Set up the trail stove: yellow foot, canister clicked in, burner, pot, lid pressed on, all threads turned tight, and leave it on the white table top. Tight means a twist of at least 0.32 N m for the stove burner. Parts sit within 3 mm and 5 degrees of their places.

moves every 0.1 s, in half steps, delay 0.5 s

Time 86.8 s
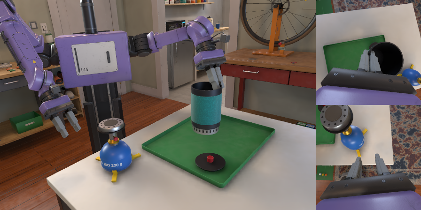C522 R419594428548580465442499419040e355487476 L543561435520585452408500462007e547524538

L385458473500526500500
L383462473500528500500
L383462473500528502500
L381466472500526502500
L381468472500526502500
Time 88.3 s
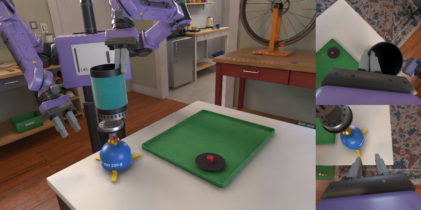C522 R419594428548580465441499419040e355486476 L467542419493585449401501515007e523508508

hold
hold
L499498496
hold
hold
hold
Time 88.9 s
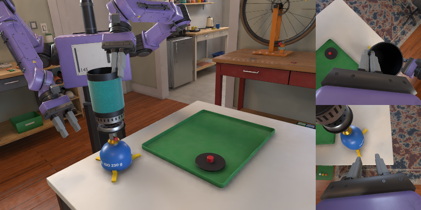C522 R419594428548580465442499419040e355487476 L466543419492585449401500516007e522509508

hold
L501510494
L501520494
L501526494
L501524496
L501520496
L501516496
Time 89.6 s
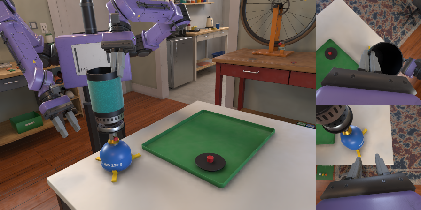C522 R419594428548580465442499419040e355487476 L466543419492585448401500516007e522509508

L499514496
L499512496
L499512496
L501510496
L501508496
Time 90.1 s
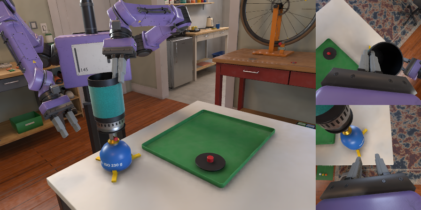C522 R419594428548580465442499419040e355487476 L466548419492585448401500516007e523511507

L501506496
hold
hold
hold
hold
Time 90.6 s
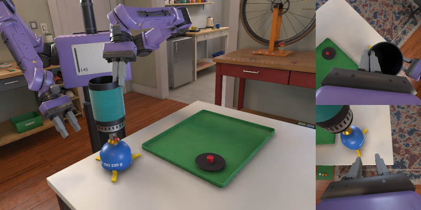C522 R419594428548580465442499419040e355487476 L466551419492585448401500516007e524512507

L499504496
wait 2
L499504494502500500533
Le512492516
hold
L499502494
L501498494
L500488498
L502470500500500500510
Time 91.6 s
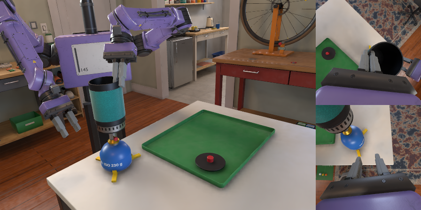C522 R419594428548580465442499419040e355487476 L466551419492585449401500516028e524512507

L510444504500498500500
L522428504
L553444501500492500500
L584482494500486500500
L603528489500482500500
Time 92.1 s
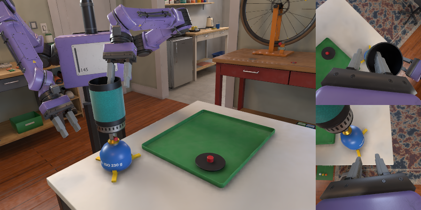C522 R419594428548580465442499419040e355487476 L466550419492586449401500516040e524512507

L606558487500480500500
L599578488502480500500
L593584489502480500500
L589588488500480500500
L587592488500480500500
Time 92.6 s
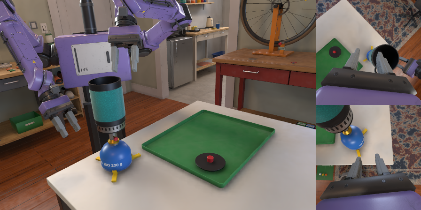C522 R419594428548580465442499419040e355487476 L474539420494585448401500511050e525509511

L585594488500480500500
L585594490500480500500
L583596489500480500500
L583598491500480500500
L581598489500480500500
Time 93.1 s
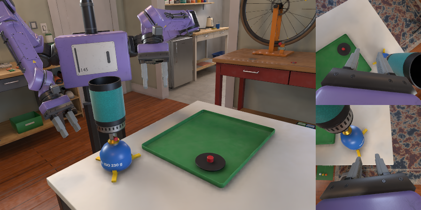C522 R419594428548580465442499419040e355487476 L498557418503585448400500494050e535518517

L579600491500478500500
L577602490500478498500
L573604490500480498500
L564606490500484500500
L556602491500488500500
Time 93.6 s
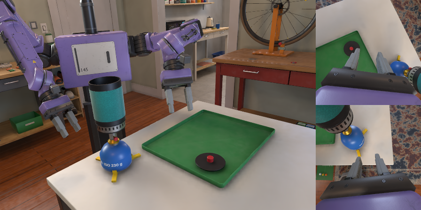C522 R419594428548580465442499419040e355487476 L517579417511585449402500479050e539527519

L540584492500492500500
L525562494
L511536494
hold
hold
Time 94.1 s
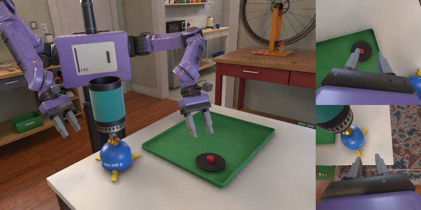C522 R419594428548580465442499419040e355487476 L533601416519585451407500464050e539536517

hold
hold
hold
L505504495
L507504495
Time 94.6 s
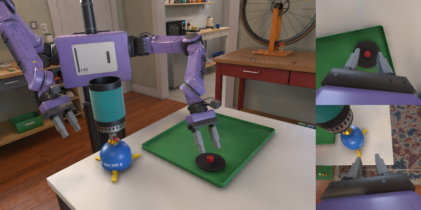C522 R419594428548580465442499419040e355487476 L537611416520585451408500462050e539540516

hold
L505504495
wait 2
L506514491
L506524489
L509536485
L509542483
L509538483
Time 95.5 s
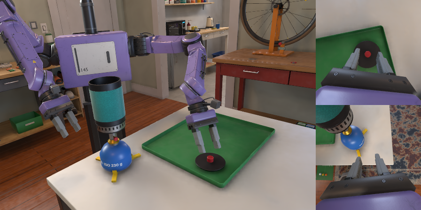C522 R419594428548580465442499419040e355487476 L537611416520585451408500462050e539540516

L507530485
L508518489
hold
hold
hold
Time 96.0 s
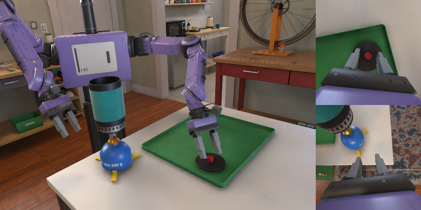C522 R419594428548580465442499419040e355487476 L538618414520585452408500462050e537543514

L503506492502500500460
L503506492502500500460
L503506492500500500461
hold
hold
hold
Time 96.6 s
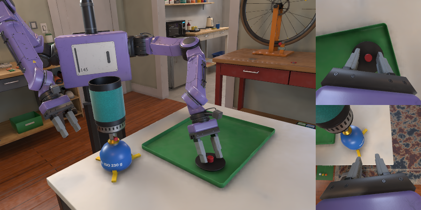C522 R419594428548580465442499419040e355487476 L538620414520585451408500462050e537544513

hold
L503490494
L501472494e528474537
L493442495
L482420497502504500500
L468400499502508500500
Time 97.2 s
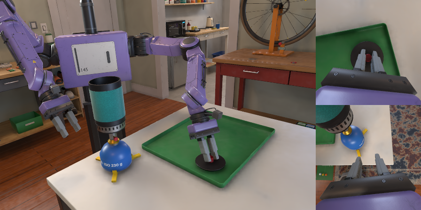C522 R419594428548580465442499419040e355487476 L538620414520585451408500462020e537544513

L460394499502514500500
L456390499500516500500
L454390498502520500500
L449390500502520500500
L447390499502520500500
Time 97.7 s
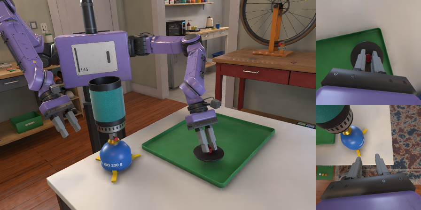C522 R419594428548580465442499419040e355486476 L535606414519585451407500464020e538538515

L443392501500520500500
L439396502500520500500
L437398502500520500500
L431400503502520500500
L424404504502520500500
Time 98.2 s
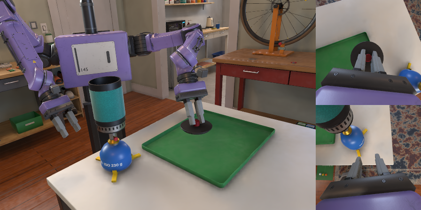C522 R419594428548580465442499419040e355486476 L523580415512585449403500477020e539527519

L418408505502520502500
L412416506500520502500
L406424507500520502500
L397434507500520500500
L391444508500520500500
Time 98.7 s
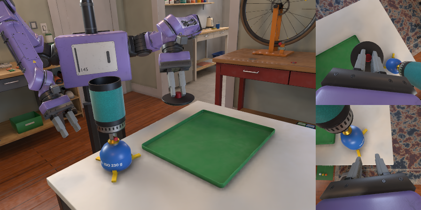C522 R419594428548580465442499419040e355486476 L508556417504585448400500493020e536518518

L389458508500516500500
L393472509500512500500
L412484506502508500500
L437494504
L468498499
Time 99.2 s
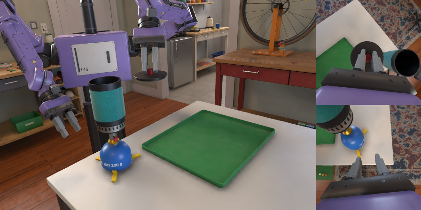C522 R419594428548580465442499419040e355486476 L486539419495585448400500509020e529509515

hold
hold
L501502496
hold
L497502495
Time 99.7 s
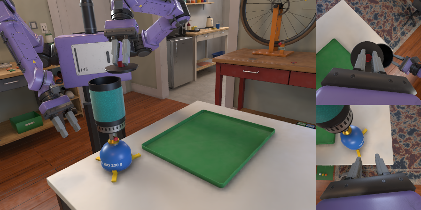C522 R419594428548580465442499419040e355486476 L468534421493585449401500514020e523505511

L481502493
L463504490498500502500
L447510489
L439514490
L451518492
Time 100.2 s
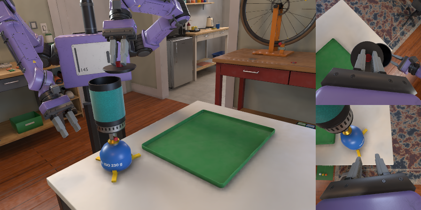C522 R419594428548580465442499419040e355486476 L467534422492585449401500515020e522505510

L469520493
L489524494
L499526496
L501522494
L501518494
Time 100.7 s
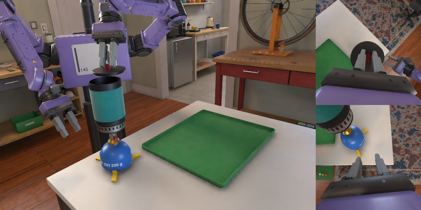C522 R419594428548580465441499419040e355486476 L457536420492585448401500514020e517505506

L499512496
L499510496
L499508496
L501508496
hold
